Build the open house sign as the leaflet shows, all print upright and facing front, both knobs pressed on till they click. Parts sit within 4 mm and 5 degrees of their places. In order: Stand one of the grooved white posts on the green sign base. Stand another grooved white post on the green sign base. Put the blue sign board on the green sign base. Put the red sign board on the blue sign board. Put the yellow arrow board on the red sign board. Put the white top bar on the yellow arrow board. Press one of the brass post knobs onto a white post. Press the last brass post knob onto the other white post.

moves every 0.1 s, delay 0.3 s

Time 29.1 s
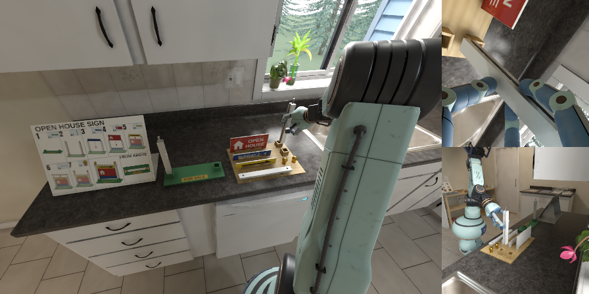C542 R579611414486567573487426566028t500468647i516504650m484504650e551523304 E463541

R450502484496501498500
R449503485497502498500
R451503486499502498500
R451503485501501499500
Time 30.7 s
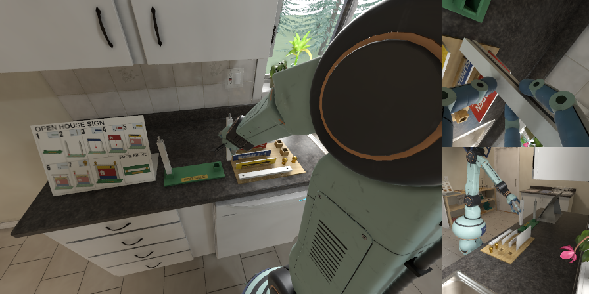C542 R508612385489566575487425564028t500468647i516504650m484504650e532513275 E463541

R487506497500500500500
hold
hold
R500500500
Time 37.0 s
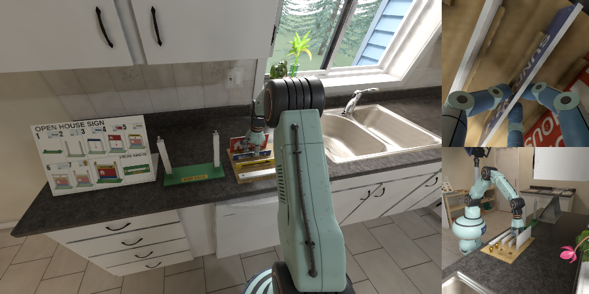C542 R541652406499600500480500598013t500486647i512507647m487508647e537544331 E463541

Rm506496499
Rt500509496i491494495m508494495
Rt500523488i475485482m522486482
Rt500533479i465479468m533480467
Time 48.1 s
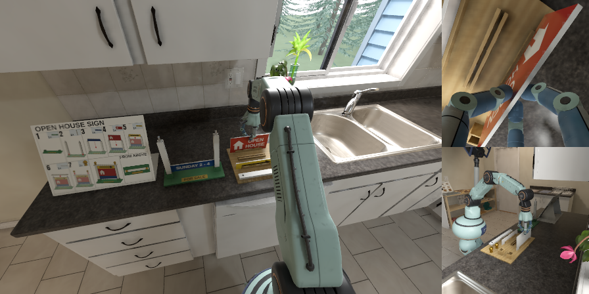C542 R538637421500600500480500598010t500488647i511507647m489507647e536551337 E463541

Rt500516493i483489489m516489488
Rt500528484i469482475m529482474
Rt500535474i464478462m536478460
R500498500t500533475m534478462
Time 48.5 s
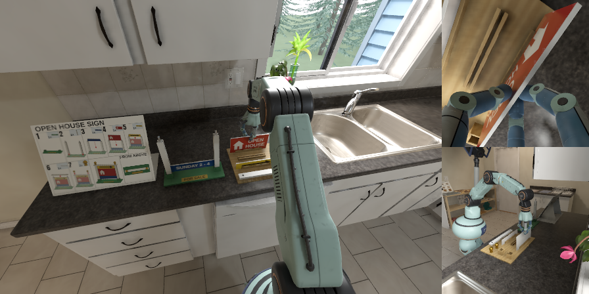C542 R538637421500600500480500598006t500487647i510506647m493505647e536551337 E463541

R500489500m534478462
R500480499
R501473491i466478464
R502470481
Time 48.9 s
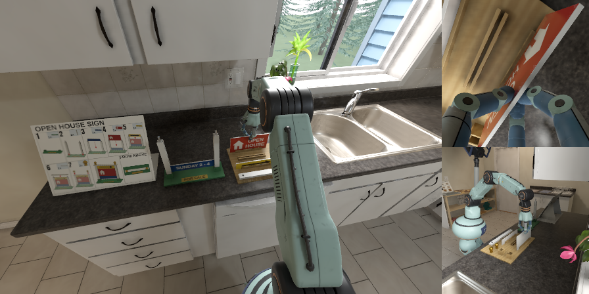C542 R538637421500600500480500598000t500491646i505505645m496505646e536551337 E463541

R503468471
R502466466
R498460472
R493454482
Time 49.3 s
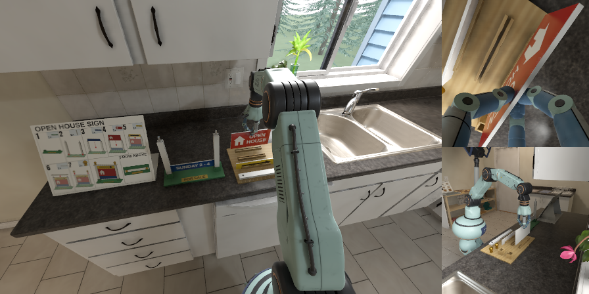C542 R538626417500600500480499598000t500491646i505505645m496505646e536544331 E463541

R491450488
R491450490
R491450491
R490451491
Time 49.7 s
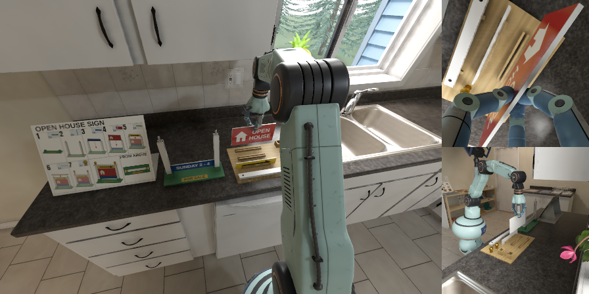C542 R537608406500600501480499598000t500491646i505505645m496505646e536532319 E463541

R485453490
R478458488
R467469486
R459482486
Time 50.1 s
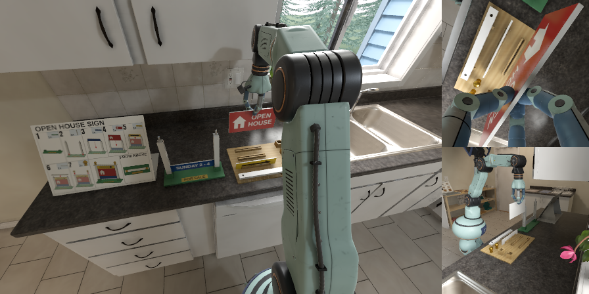C542 R533586402500600501480499598000t500491646i505505645m496505646e534529314 E463541

R453492485
R451498486
R450501486
R450501486
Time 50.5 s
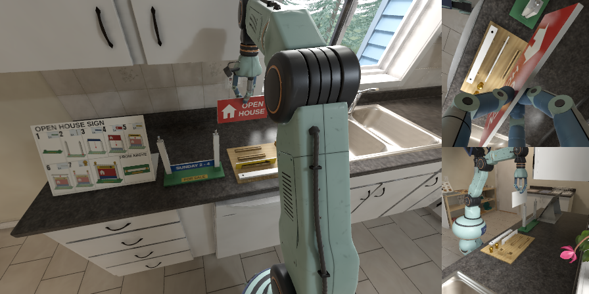C542 R519572396500600501480500598000t500491646i505505645m496505646e530527311 E463541

R451501486
R451501486
R451501486
R452501486
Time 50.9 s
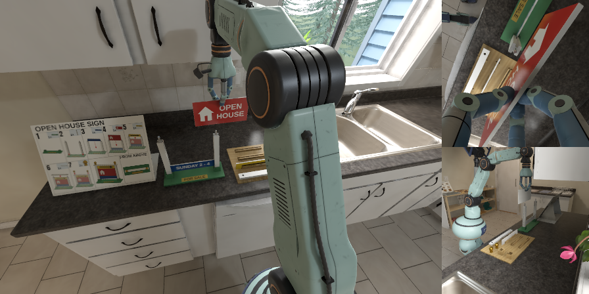C542 R498572390500600500480500598000t500491646i505505645m496505646e523526308 E463541

R460504489
R470507491
R484506495
hold
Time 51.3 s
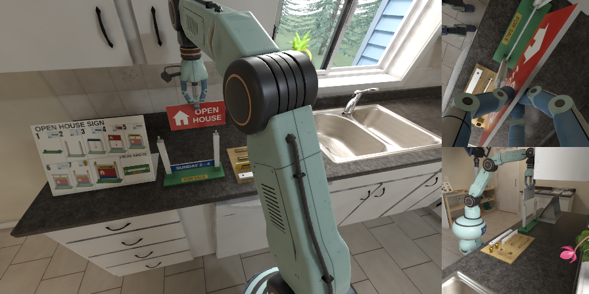C542 R476572383500600500480500598000t500491646i505505645m496505646e515529307 E463541

hold
hold
hold
hold
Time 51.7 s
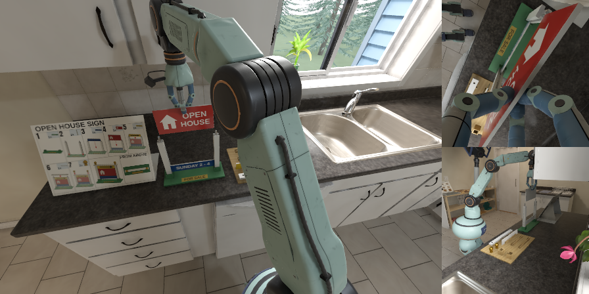C542 R467575381500600500480500598000t500491646i505505645m496505646e512530307 E463541

R501509500499501500500
R501518500
R501520500
R500518500
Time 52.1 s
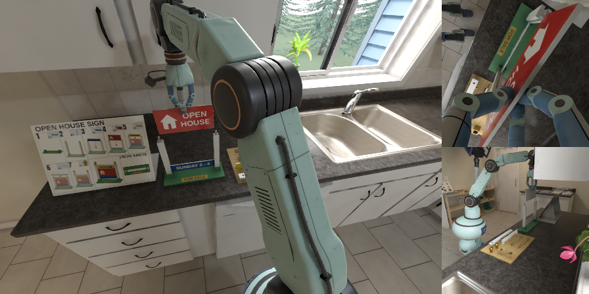C542 R468575381500600500480500598000t500491646i505505645m496505646e512530307 E463541

R500516500
R500513500
R500507500
hold
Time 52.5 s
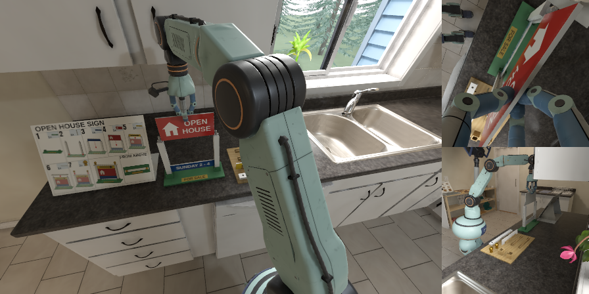C542 R468584381500600499481501598000t500491646i505505645m496505646e512529307 E463541

hold
hold
R500513500
R500529500
R500541500
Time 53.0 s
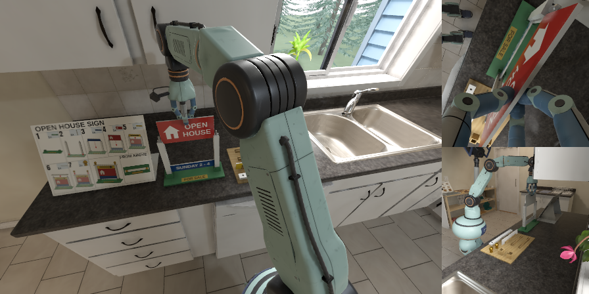C542 R468586381500600499481501598000t500491646i505505645m496505646e512529306 E463541

R500548500
R500548500
R500544500
R500532500
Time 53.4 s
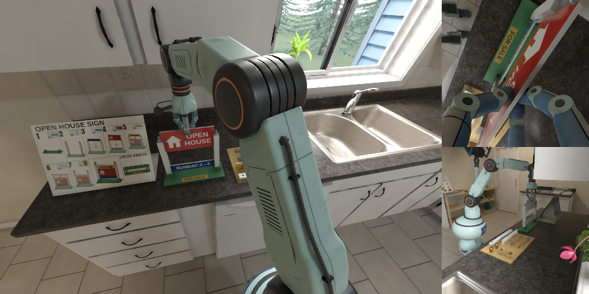C542 R468600381500600499481501598000t500491646i505505645m496505646e512529306 E463541

R500521499
R500510499
hold
hold
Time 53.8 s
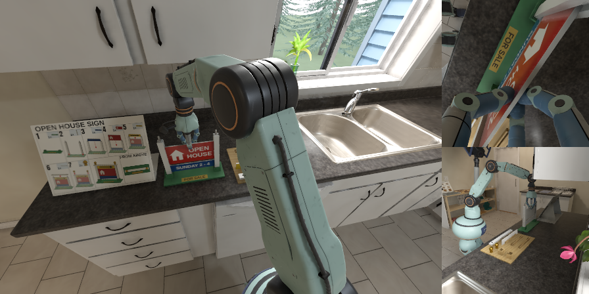C542 R468617381500600499481501598000t500491646i505505645m496505646e511531308 E463541

Rt500517490i480487485m520487484
R500499500t500499500i499500500m501500500
Rt500498500i502501500m498501500
Rt500497500i503502500m497502500
Rt500491500i509504500m490505500
R500498500t500484499i513506500m486506500
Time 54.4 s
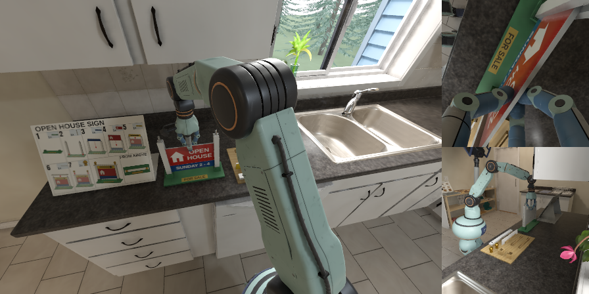C542 R468618380500600499481501598001t500490646i506505646m495506646e511531309 E463541

R500487500t500488500i512505501
R501477498502500500500t500495500m492503500
R508478487507500503500
R515484475513499507500
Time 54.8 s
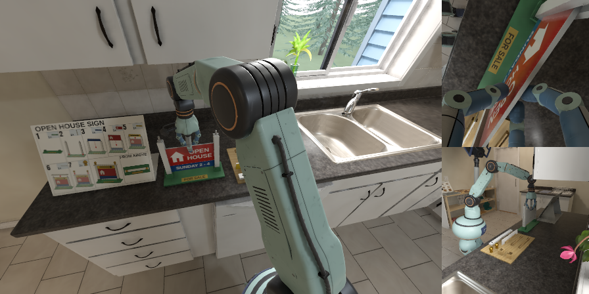C542 R468618380500600499481501598020t500480647i513509646m487510646e511531309 E463541

R520490470515499509500
R522495471515499509500i501500500
R525500478516499508500
R530503485516500507500
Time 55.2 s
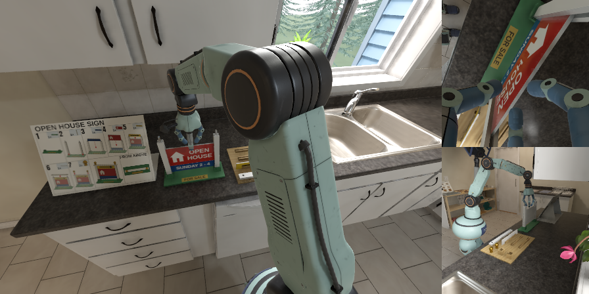C542 R471610375495599510481489598034t500475647i521512647m479513646e518522297 E463541

R536507494517502506500
R541510501517503505500
R542512506517505503500
R544514509517506501500
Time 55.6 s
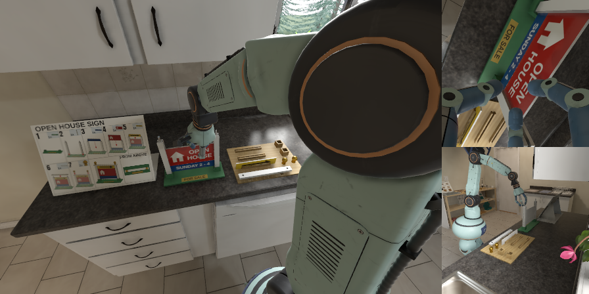C542 R482609366482593533483464592034t500475647i522512647m479513646e531514276 E463541

R544515512515507499500
R546516514512507497500
R546517518503507494500
R547518523495506492500
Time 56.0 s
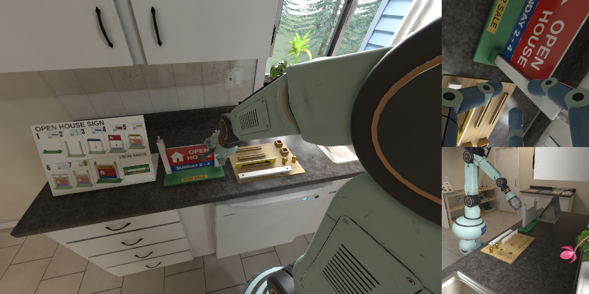C542 R500613369480580557491441580034t500475647i522512647m479513646e535512266 E463541

R542516524489504491500
R534514522485501493500
R529513521482499494500
R526512520482497495500
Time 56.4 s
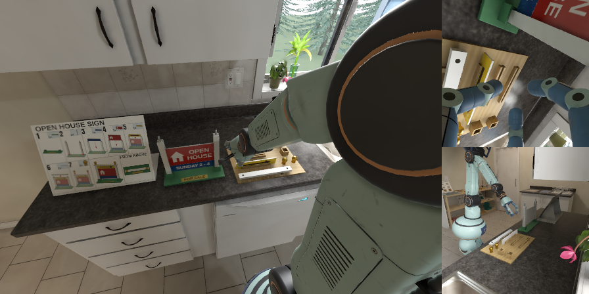C542 R519621376492577563493436577034t500475647i522512647m479513646e533513273 E463541

R525512519482497496500
R524512518482497498500
R520515516482496499500
R517519514482496500500
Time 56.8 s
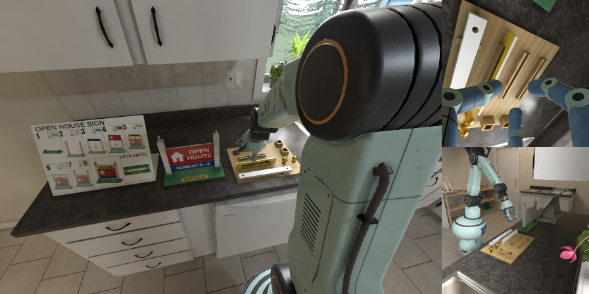C542 R532627384499591542487458590034t500475647i522512647m479513646e533516288 E463541

R512523511483498500500
R507524507484499498500
R503516503490499498500
R500505501497500499500
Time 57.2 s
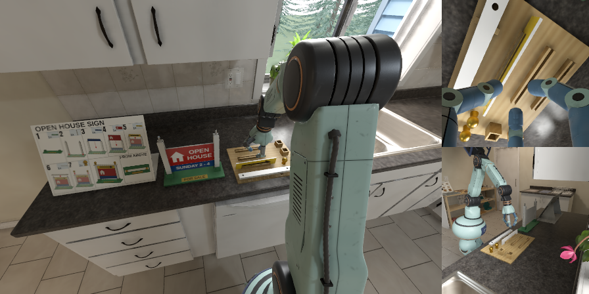C542 R541634390498599516481484597034t500475647i522512647m479513646e536524307 E463541

hold
hold
R500508500t500505500i496498500m503498500
R500516501
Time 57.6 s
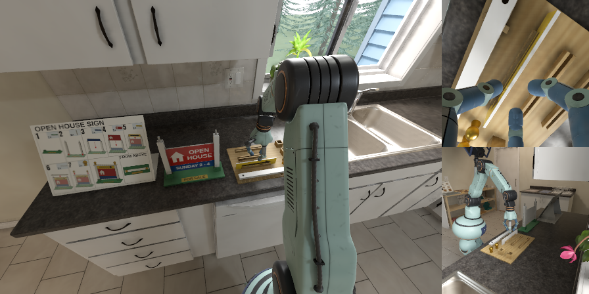C542 R544641392500600500480500598034t500475647i522512647m479513646e537531318 E463541

R500519501499500500500t500505500i496498500m503498500
R500517500t500505500i495497500m503498500
R500516500t500505500m503498500
R500514500t500505500i495497500m503498500
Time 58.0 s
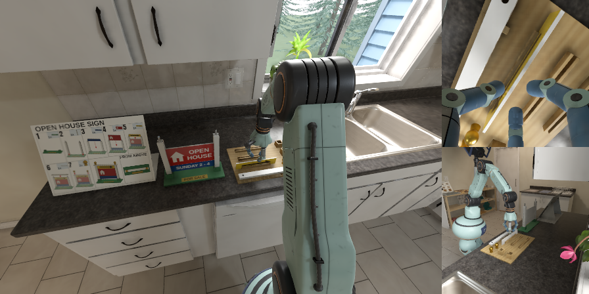C542 R543644392500600500480500598029t500478647i519511647m481512646e537533319 E463541

R500508499t500505500i495497500m504498500
Rt500505500i495497500m504498500
R500500500t500505500i495497500m504498500
Rt500505500i495497500m504497500
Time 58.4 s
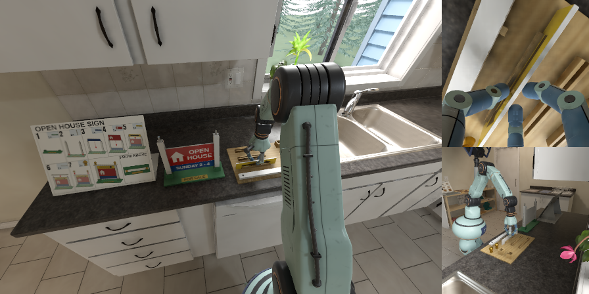C542 R543651392500600499480501598019t500484647i515508647m484510646e537535323 E463541

Rt500500499i500499499m504497500
Rt500499499m504497500
Rm505497500
Rm505497500
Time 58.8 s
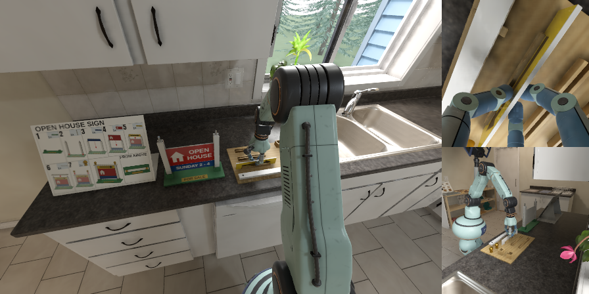C542 R543652392500600499480501598009t500489647i510507648m488507647e537536323 E463541

Rm505497500
Rt500506497i493496496m508495495
Rt500519489i478487484m522486481
Rt500530480i467481470m532480466
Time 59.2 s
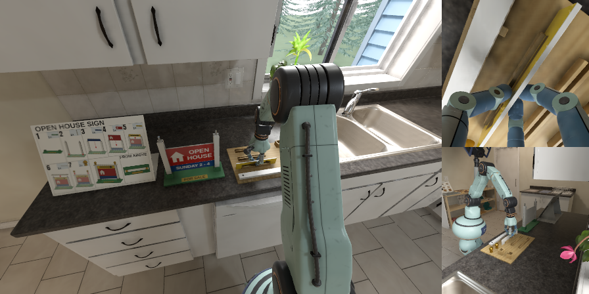C542 R543652392500600499480501598008t500486647i511506646m492506647e537536323 E463541

Rt500532477i466480466m533479463
hold
Rt500530478
hold
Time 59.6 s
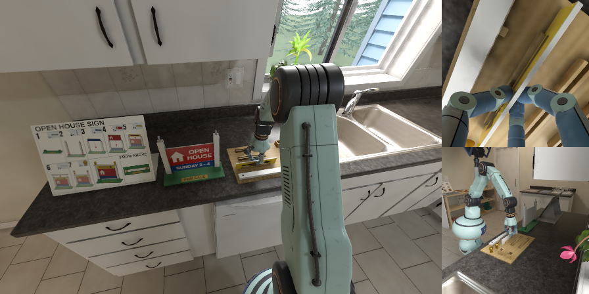C542 R543652392500600499480501598000t500489646i507504644m497504645e537536323 E463541

hold
R500489500
R500478500
R498468499
R495460499
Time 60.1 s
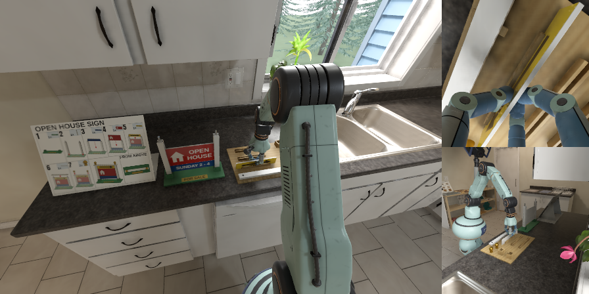C542 R543652392500600499480501598000t500490645i506504644m497504645e537536323 E463541

R492454499
R491451499
R490449498
R489447498
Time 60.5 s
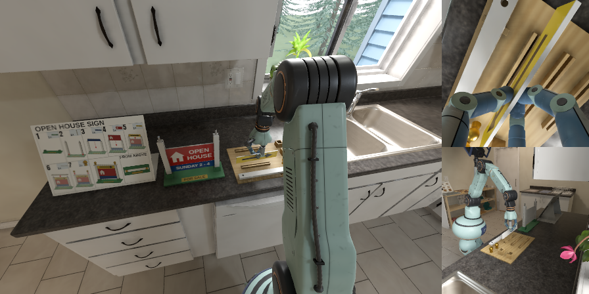C542 R542638392500600500480500598000t500490645i506504644m497504645e536531317 E463541

R489448498
R489449498
R487451498
R482454497
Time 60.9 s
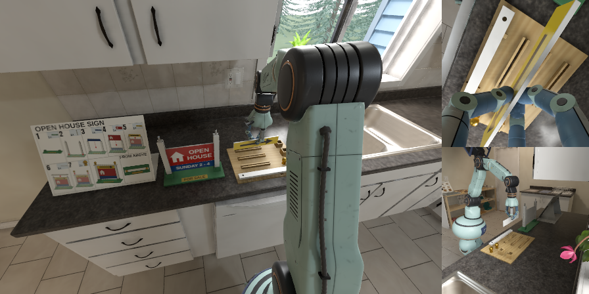C542 R538615391500600500480500598000t500490645i506504644m497504645e535525308 E463541

R470463495
R458475494
R451488494
R448497493
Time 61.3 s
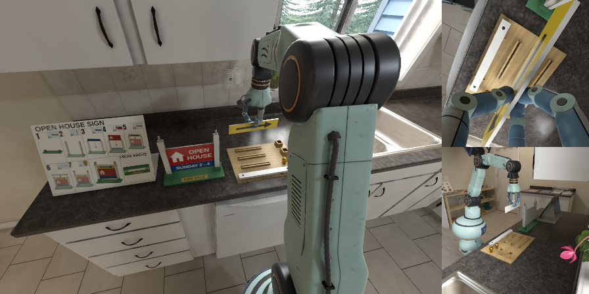C542 R532593390500600500480500598000t500490645i506504644m497504645e533522303 E463541

R447501493
R448501493
R448501493
R447502492
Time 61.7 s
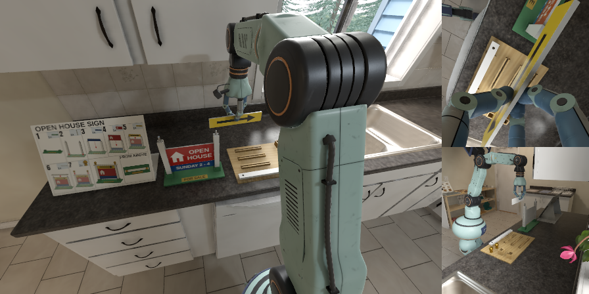C542 R511587387501600499480501598000t500490645i507504644m497504645e528522302 E463541

R447501492
R450501493
R456505494
R467508495
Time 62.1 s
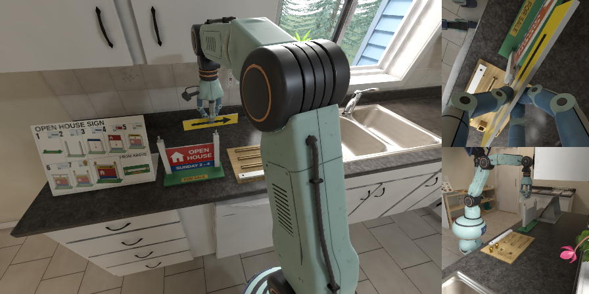C542 R488587384501600499480501598000t500490645i507504644m497504645e520525303 E463541

R482505498
hold
hold
R501500500
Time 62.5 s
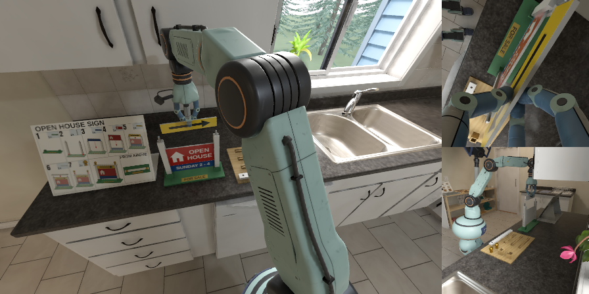C542 R469589381501600499480501598000t500490645i507504644m497504645e513529306 E463541

hold
hold
R501508500500503500500
R501517500501505500500
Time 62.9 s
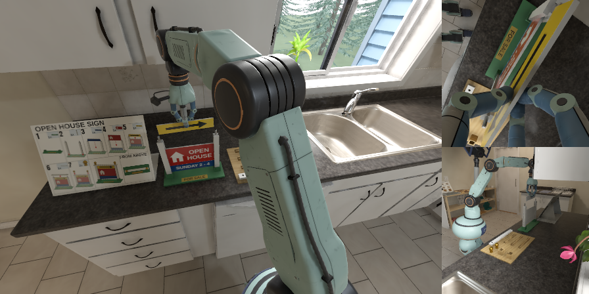C542 R468589381500600499480501598000t500490645i507504644m497504645e512529306 E463541

R501520500
R500519499500501501500
R500517500
R500514500
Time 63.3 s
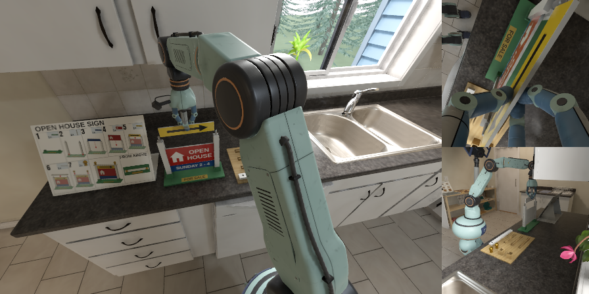C542 R468594381500600500484500599000t500490645i507504644m497504645e512529306 E463541

R500514500i467481467
R500517500
R500518500
R500517500
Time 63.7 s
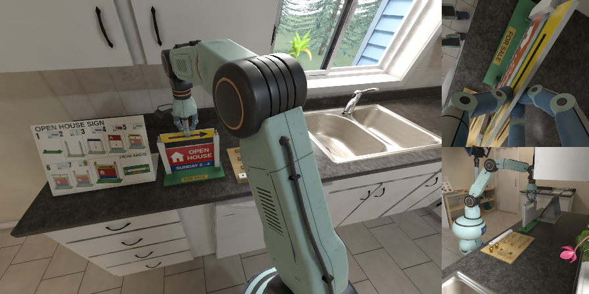C542 R468601381500600500485500599000t500490645i507504644m497504645e512529306 E463541

R500510500
R500504500
hold
hold
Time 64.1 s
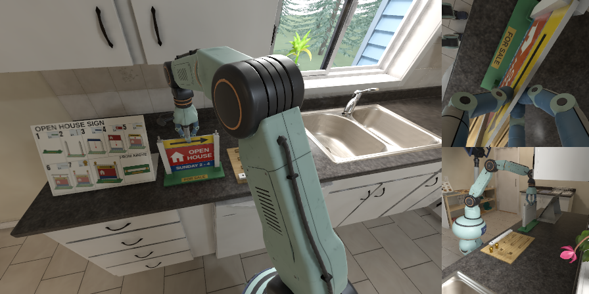C542 R468609381500600500485500599000t500490645i506504644m497504645e512529307 E463541

R500500500t500516491i481489486m519487485
Rt500499500i499500500m501500500
Rt500498500i502501500m498501500
R500500500t500496500i503502500m497502500
Rt500490500i509505500m488506500
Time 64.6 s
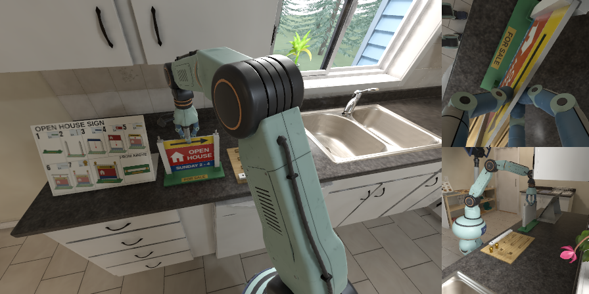C542 R468609381500600500485500599000t500490645i507504644m497505645e512529307 E463541

R500498500t500475500i520511502m476512501
R500488500t500469501i527515502m468516501
R501478498501500500500t500478500i522512501
R507478488506499503500t500490500i514508500m486507500
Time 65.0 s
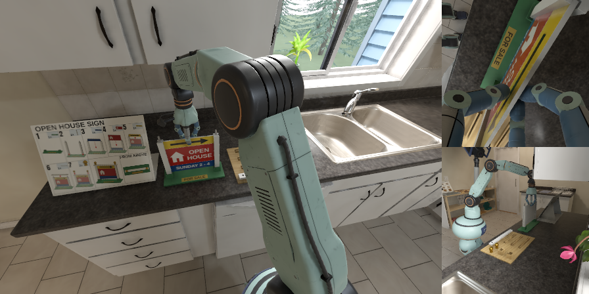C542 R468609381500600500485500599016t500481646i513508645m490509646e512529307 E463541

R513484477512498506500
R518490471515497508500
R520495471515497508500
R524500476514498508500
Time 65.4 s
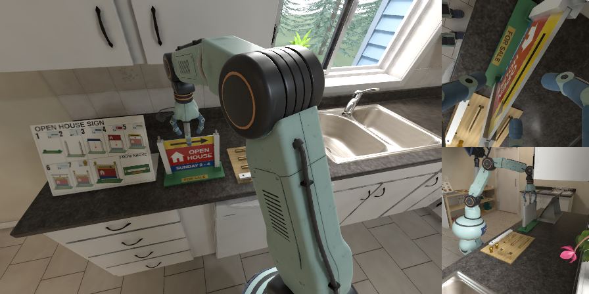C542 R470601377496600506484493598072t500455646i537522646m462522647e515526302 E463541

R528504482515499507500
R533509489516500506500
R537514495516502505500
R541518500516504504500
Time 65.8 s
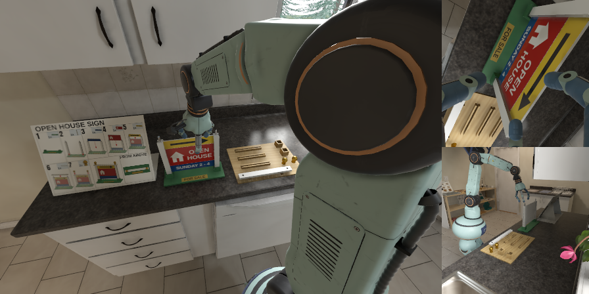C542 R479599367483594529483468593074t500455646i539523646m462523647e529514279 E463541

R542520504516505502500
R543521506516507500500
R544522506514508498500
R545522507509507496500
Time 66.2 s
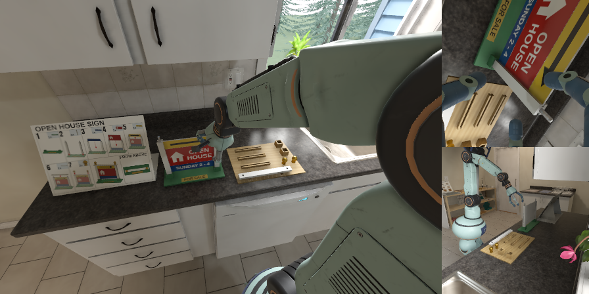C542 R496605366478583551489446583074t500455646i539523646m462523647e537512263 E463541

R547523510503507494500
R545523513495505492500
R541521513488503491500
R538519513484501492500
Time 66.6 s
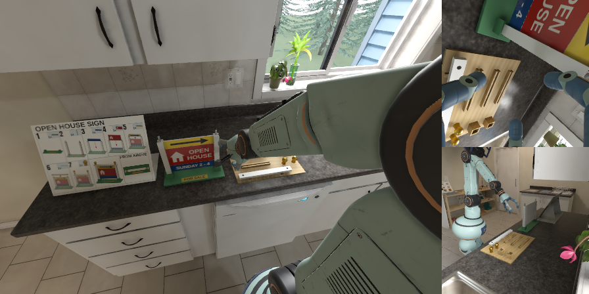C542 R515615369487573567495432573074t500455646i539523646m462523647e536512261 E463541

R533516512483500494500
R530516512483499495500
R528516511483498496500
R529516510483497497500
